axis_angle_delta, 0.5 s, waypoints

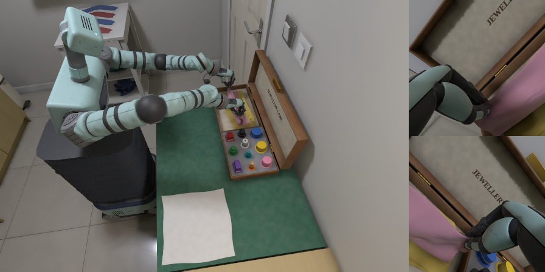R 735 -106 92, 26 0 -96, 96 0 26, 0, tips 12 31 106, 18 41 105, 4 41 106. L 735 94 89, 27 0 -96, -96 0 -27, 0, tips 12 -27 104, 17 -37 104, 4 -39 105. Base. Camera 536 -803 883, 2 60 -80, 99 -13 -7

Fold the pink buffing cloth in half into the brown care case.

right position: -2.0 0.1 -2.2; rotation: -0.29 0.94 -0.20 0.2; thumb: 0.2 1.6 -0.5; index: -0.1 -0.9 -0.4; middle: 0.0 -0.5 -0.3
left position: -2.0 0.1 -2.0; rotation: 0.19 0.98 0.06 0.1; thumb: 0.2 -1.4 -0.4; index: -0.1 0.7 -0.4; middle: 0.0 0.3 -0.2
base: 0.0 0.0 0.0
